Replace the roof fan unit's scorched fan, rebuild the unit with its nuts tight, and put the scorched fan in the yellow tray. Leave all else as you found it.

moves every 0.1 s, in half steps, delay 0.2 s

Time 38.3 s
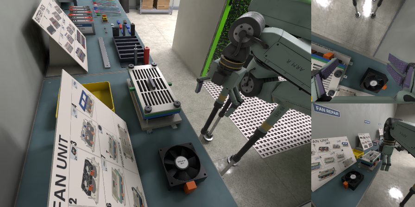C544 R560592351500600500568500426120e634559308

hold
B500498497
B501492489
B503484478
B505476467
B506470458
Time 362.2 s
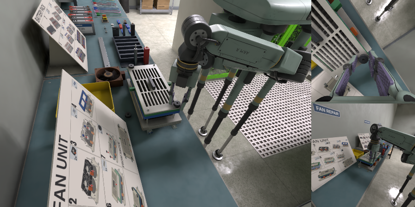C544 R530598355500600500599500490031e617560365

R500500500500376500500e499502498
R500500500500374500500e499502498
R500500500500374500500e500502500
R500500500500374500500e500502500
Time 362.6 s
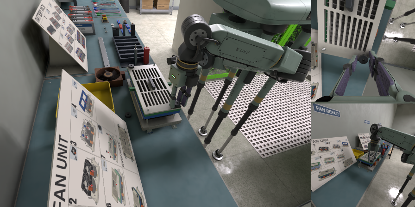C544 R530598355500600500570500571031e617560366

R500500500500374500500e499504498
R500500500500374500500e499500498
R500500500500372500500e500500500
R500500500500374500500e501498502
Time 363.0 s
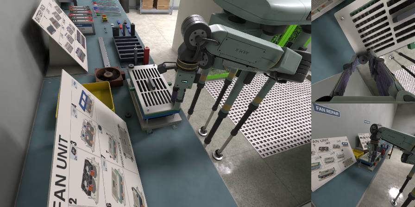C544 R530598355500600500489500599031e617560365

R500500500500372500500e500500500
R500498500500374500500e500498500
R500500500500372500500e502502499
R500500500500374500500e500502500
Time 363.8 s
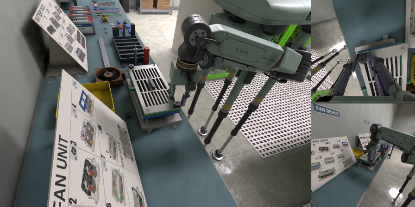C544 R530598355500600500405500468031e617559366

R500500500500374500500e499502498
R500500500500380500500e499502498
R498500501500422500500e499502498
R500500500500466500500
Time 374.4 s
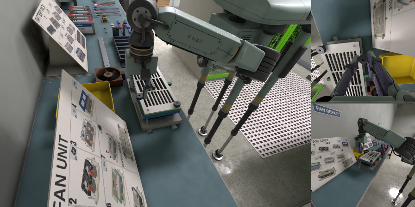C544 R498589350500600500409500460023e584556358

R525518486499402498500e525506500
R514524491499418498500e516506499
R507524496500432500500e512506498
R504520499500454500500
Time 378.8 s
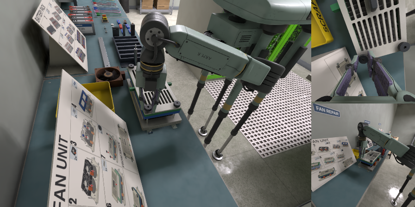C544 R504597346500600500598500480023e590564355

R497500499501628502500e495524491
R497502499500620500500e496518493
R498502501500576500500
hold
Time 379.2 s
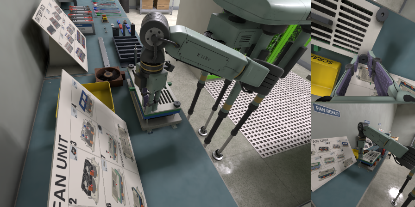C544 R504597346500600500546500411023e589567354

hold
hold
R500500500500500500500
hold
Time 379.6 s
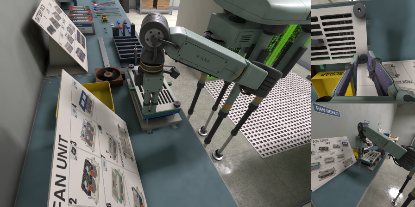C544 R505597346501600500525500403023e589567354

hold
hold
R498500501501450502510
R498498501501400502509
R500498500500376500500
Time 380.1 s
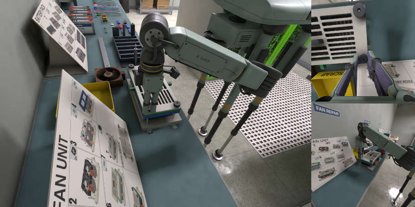C544 R504597346500600500527500404024e589567354

R500498500500374500500
R499500498500374500500
R500500500500376500500e503482508
R500500500500372500500e501492504
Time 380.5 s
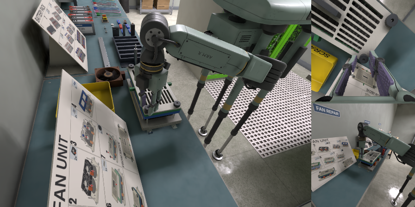C544 R504597346500600500591500457033e591560357

R500500500500374500500e500502500
R500500500500374500500e501498502
R500498500500372500500e502502499
R500498500500376500500e499502498
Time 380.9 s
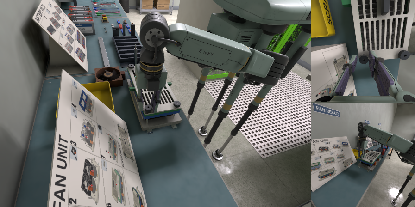C544 R504597346500600500590500544032e591559358

R500500500500374500500e499504498
R500500500500372500500e500500500
R500500500500372500500e500500500
R500500500500372500500e503498501
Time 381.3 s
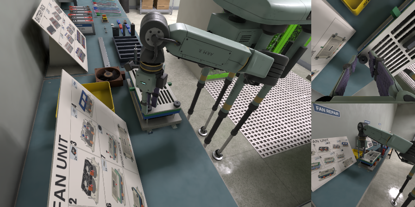C544 R504597346500600500523500597032e591559357

R500500500500374500500e500500500
R500500500500372500500e503500501
R500500500500374500500e500500500
R500500500500374500500e502502499
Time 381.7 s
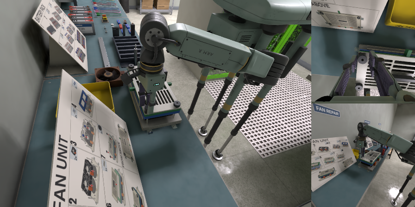C544 R504597346500600500438500578032e591559358

R500500500500374500500e502500499
R500500500500374500500e502502499
R500500500500372500500e501498502
R500500500500374500500e500500500
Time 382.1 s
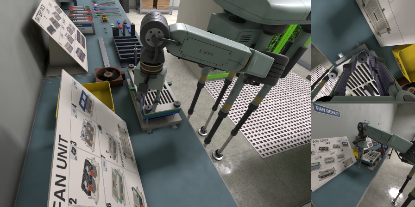C544 R504597346500600500400500501032e591559358

R500500500500374500500e503498501
R500500500500376500500e501496502
R500500500500380500500e500500500
R500498500500422500500
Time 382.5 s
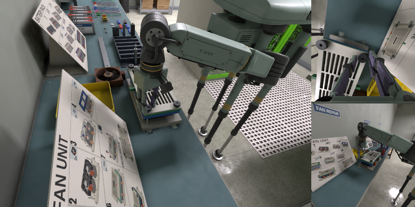C544 R504597346500600500436500423032e591559358

R500500500500468500500
hold
hold
R500500500500550500487
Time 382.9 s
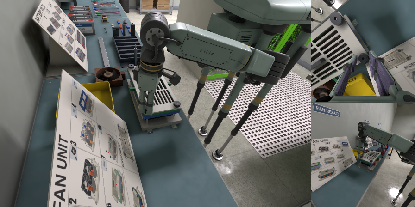C544 R504597346500600500477500403032e591558358

R500500500500600500500
R500500500500624500500
R499500498500624500500e493518492
R499500498500626500500
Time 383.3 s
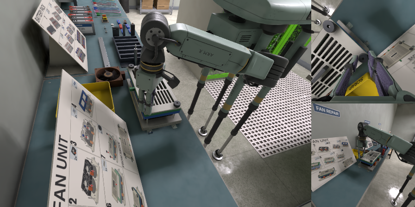C544 R504597346500600500438500422024e590563356

R499500496498628501500e498498501
R497500497498630501500e500500500
R497500497499628503500e501496502
R495500497501628502500e497502499
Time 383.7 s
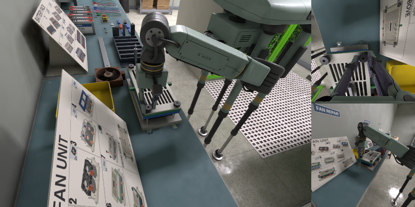C544 R505597346500600500400500499024e590564355

R495500497501628502500e501494502
R496500499499626503500e498498501
R496500499499626503500e497504499
R494500500499628503500e497502499
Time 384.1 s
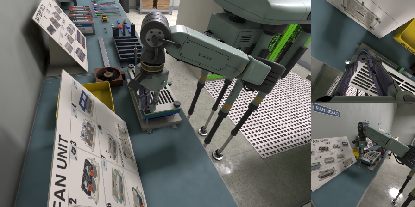C544 R505597346501600501436500577023e590564355

R494500500500628500500e497500499
R494500502501628502500e501494502
R494500502501628502500
R494500502501626502500e501498502
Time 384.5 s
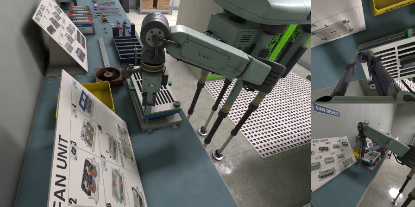C544 R505597346501600500520500598023e590564355

R494500502501628502500e497502499
R497500503501628502500e503492503
R497500503500628500500
R497500503500628500500e498498501
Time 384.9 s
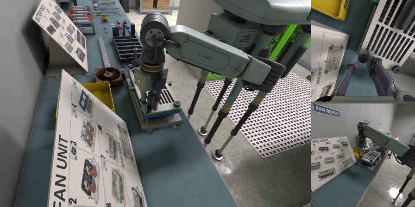C544 R505597346500600500589500546023e590564355

R497502503500628500500e500502500
R497502503501626502500e503492503
R499502503502628499500e500502500
R499502503502628499500
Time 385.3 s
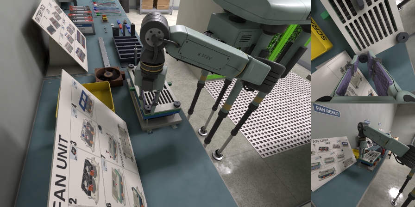C544 R504597346500600499591500460023e590564355

R499502503500618500500
R498502501500578500500
R498500501500530500500
hold
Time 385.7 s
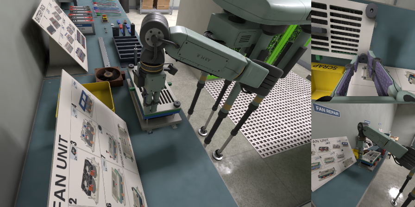C544 R504597346500600500531500405023e588568354

hold
R498500501500450500510
R498500501500402500509e510470511
R498500501501374502500
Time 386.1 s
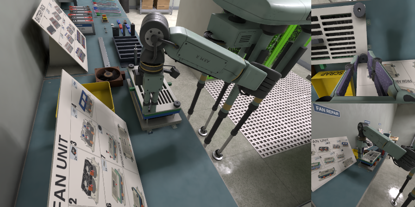C544 R504597346500600500527500404023e588568354

R502500499500374500500
R502500499500372500500
R500500500500372500500e505480509
R500500500501374502500e504490505
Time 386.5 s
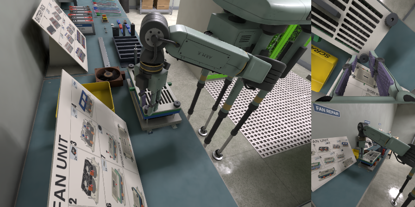C544 R504597346500600500590500457032e590560357

R500500500501374502500e502502499
R500500500500372500500e500498500
R500500500500374500500e497504497
R500500500500374500500e501496502
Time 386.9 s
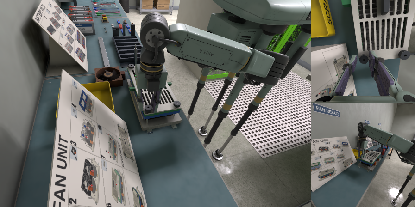C544 R504597346500600500590500544032e591559358

R500500500500372500500e499504498
R500498500500374500500e501496502
R500500500500374500500e499504498
R502500499500372500500e501496502
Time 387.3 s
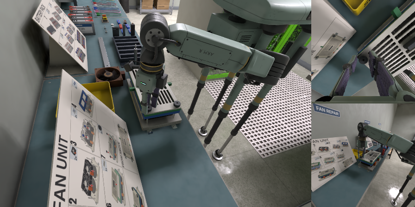C544 R504597346500600500523500597032e591559358

R500500500500372500500e499504498
R500500500500372500500e500500500
R500500500500372500500e499504498
R500500500500374500500e503498501
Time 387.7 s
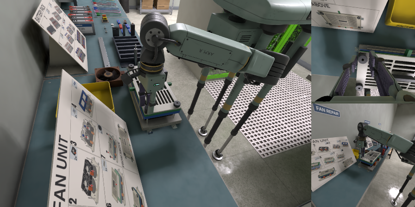C544 R504597346500600500438500578032e591559357

R500500500500376500500e500502500
R500500500500374500500e501498502
R500500500500374500500e500500500
R500500500500376500500e503496501
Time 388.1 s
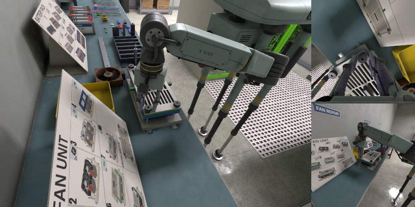C544 R504597346500600500400500500032e591559358

R500500500500374500500e502502499
R500500500500372500500e501498502
R500500500500380500500e500502500
R500500500500422500500
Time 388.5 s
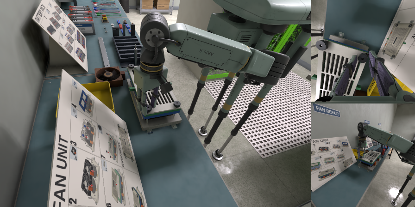C544 R504597346500600500436500423032e591559358

R500500500500466500500
hold
hold
R500500500500550500486e496524489
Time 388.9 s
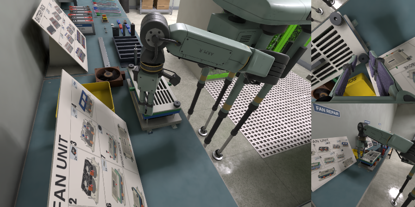C544 R504597346500600500477500403032e591558358

R500500500500600500500
R498502501500626500500
R500502500500628500500e496512495
R499500498500626500500e497502499
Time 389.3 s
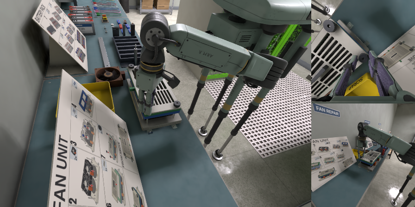C544 R504597346500600500438500422026e590564355

R497500499500626500500e501492504
R497500497500626500500
R497500497499630503500e501496502
R495500497499628503500
